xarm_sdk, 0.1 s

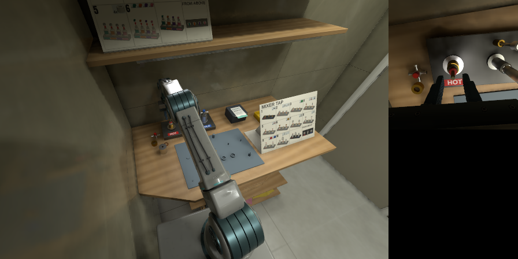R 746 63 129, -1 0 -100, 0 -100 0, 34. Base. Head -17 46. Camera 2 127 772, 67 -20 -72, -29 -96 0
arm.set_servo_cartesian([745.7, 63.0, 129.2, -179.9, 0.3, -0.1])
arm.set_gripper_position(262)
base.move(0.0, 0.0, 0.0)
head.move(-16.8, 45.9)

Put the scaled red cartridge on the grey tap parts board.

arm.set_servo_cartesian([746.3, 63.4, 120.8, -180.0, -0.1, 0.0])
